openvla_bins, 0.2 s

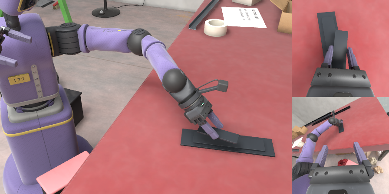R -299 -110 718, 95 31 7, -21 79 -57, 68. L 192 89 832, 66 74 13, -44 52 -73, 36. Camera 1240, 0 -81 -58

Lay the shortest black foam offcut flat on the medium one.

128 128 128 128 128 128 255 143 129 135 128 105 111 119
